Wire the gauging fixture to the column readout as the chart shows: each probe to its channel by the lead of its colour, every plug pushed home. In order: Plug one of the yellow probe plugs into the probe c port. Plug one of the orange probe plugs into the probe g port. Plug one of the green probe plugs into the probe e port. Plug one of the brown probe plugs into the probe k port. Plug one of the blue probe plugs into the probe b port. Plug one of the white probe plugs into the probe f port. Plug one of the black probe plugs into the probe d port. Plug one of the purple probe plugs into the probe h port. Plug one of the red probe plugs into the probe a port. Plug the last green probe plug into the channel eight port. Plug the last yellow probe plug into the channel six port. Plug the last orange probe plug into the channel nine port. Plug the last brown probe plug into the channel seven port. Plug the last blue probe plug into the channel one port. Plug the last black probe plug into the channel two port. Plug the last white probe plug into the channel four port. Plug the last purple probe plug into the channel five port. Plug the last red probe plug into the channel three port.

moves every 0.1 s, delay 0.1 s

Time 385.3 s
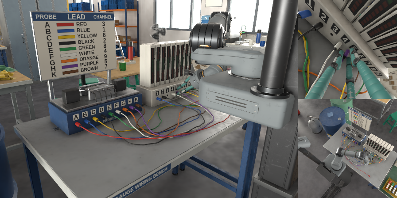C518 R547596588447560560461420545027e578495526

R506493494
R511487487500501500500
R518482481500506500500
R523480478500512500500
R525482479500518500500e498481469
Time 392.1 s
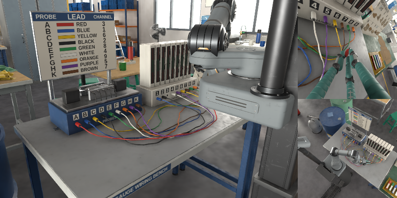C518 R578587567503559580502419559018e573484504

R461505495499476501500
R463506495499476501500
R464507495500477501500
R464508495500477501500
R465509496500477500500
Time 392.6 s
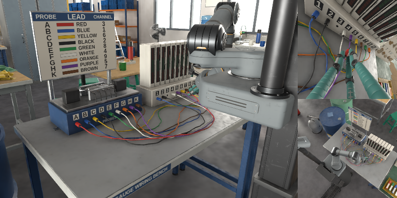C518 R557590565469560574477420555018e578486506

R468510499499478500500
R470510502499481500500
R473508507500488500500
R476507511500494500500
R481504511
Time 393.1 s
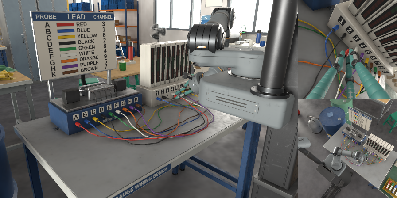C518 R541595566447560560460420545018e577491514

R488502511
R494500506
hold
hold
hold
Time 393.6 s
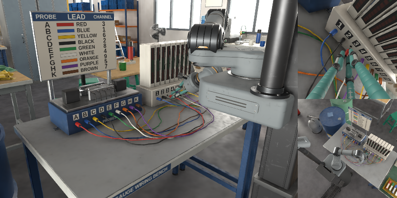C518 R536596570447560559459420545018e571492517

hold
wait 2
R498500502500499500500
R496500504
R496500504500499500500
R497499504
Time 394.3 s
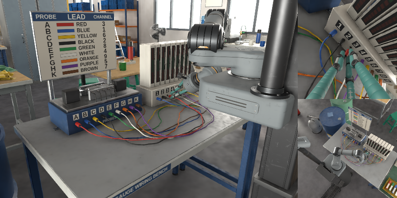C518 R535596571446560559459420544018e571493518

R496499504
R496500505
R495500506
R494500507
R492500508e493503500
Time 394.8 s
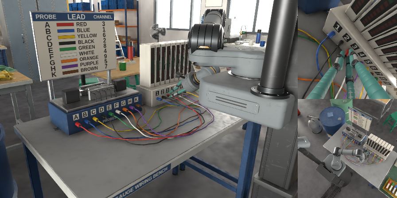C518 R533596573446560558459420544018e569493519

R491500509e491502499
hold
hold
R498500502
R501499498
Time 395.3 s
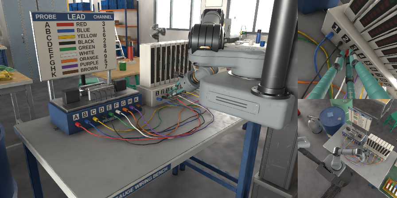C518 R532596574446561558459421545018e567492519

R502499497
hold
hold
hold
hold
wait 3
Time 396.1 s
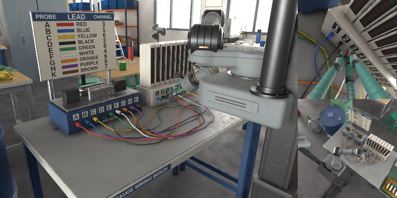C518 R532596574446560559459420544018e568493518

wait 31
R501500499
R500500500500500500515
R500500500500500500509
hold
hold
R501499499
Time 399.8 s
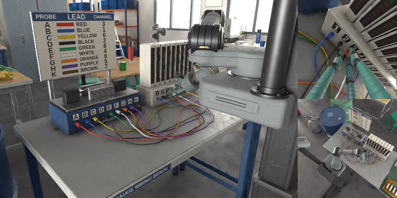C518 R532596574446560559459420544027e568493518

R505494494
R510487489500500500504
R516477483
R520469478499500500529
R523462476
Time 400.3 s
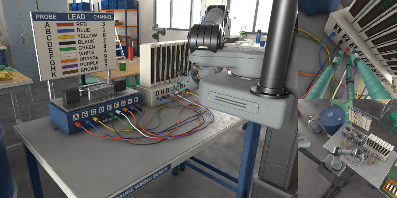C518 R536590569446560559459420544031e571487515

R523457476500499501540e517460472
R519458478500499501533e512462472
R516462481500499500537
R513468486
R511474490499499501521
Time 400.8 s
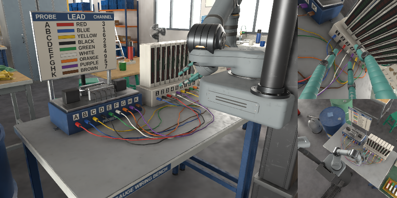C518 R547568557446560559459420544070e578466501

R508480492
R505486495
R502493498
R500498500500500500500
R500500500
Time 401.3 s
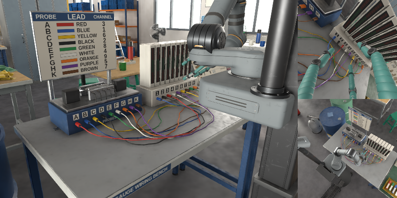C518 R551558553445560558459420544090e579457495

hold
hold
hold
hold
hold
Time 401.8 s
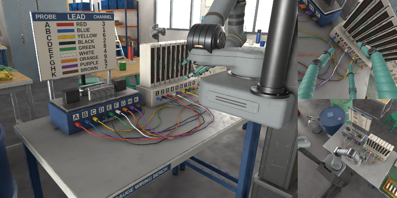C518 R551558553445560558459420544091e579457495

hold
hold
hold
hold
hold
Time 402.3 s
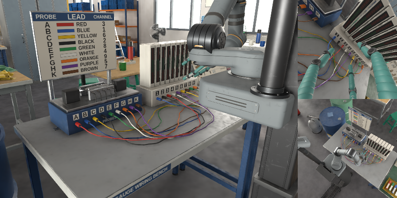C518 R551558553445560558459420544091e579457495

done
